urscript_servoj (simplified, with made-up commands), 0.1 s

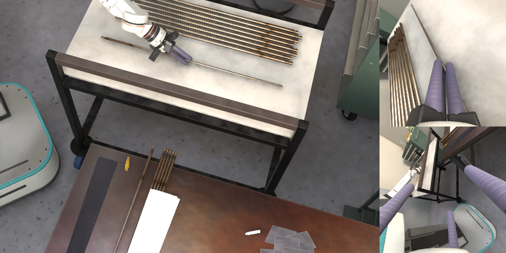R joints 117 82 48 141 127 28 -63, 414 -82 994, 17 89 -43, 97 -22 -8, 116. L joints 117 138 44 104 9 32 20, 317 798 742, 57 56 -60, 39 -83 -40, 11. Torso joints 714. Camera 1229 244 2278, -39 25 -89, 47 88 4
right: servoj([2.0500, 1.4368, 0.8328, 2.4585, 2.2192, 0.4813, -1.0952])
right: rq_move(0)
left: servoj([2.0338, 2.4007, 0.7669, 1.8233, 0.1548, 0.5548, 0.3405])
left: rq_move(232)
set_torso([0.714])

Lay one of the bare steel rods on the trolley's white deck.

left: servoj([2.0286, 2.3964, 0.7668, 1.8230, 0.1523, 0.5540, 0.3490])
left: rq_move(255)
